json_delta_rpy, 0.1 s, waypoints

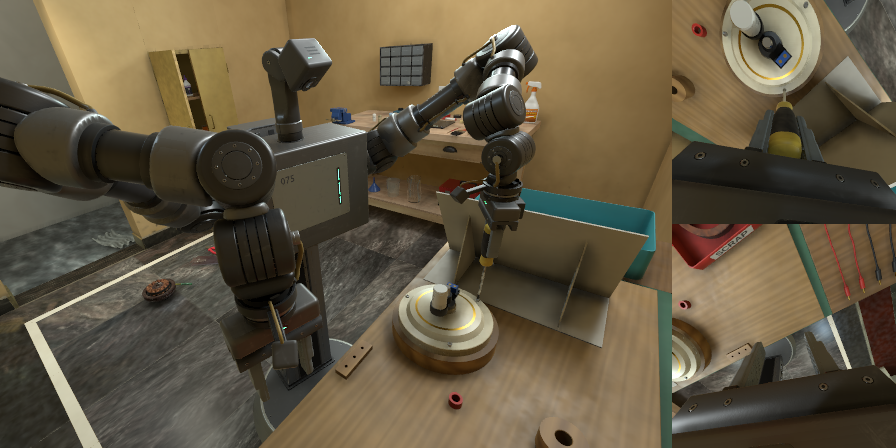R 491 -271 246, 1 0 -100, 0 -100 0, 56. L 471 234 229, -1 0 -100, -72 69 1, 29. Base. Camera 783 -356 634, -74 47 -48, 57 82 -7

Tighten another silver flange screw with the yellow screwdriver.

{"right": {"position": {"x": -0.7, "y": -0.8, "z": 0.7}}, "left": {"position": {"x": -0.9, "y": -0.1, "z": 3.5}, "rotation": {"roll": 0.3, "pitch": -0.2, "yaw": 11.3}, "grip": 0.00}}
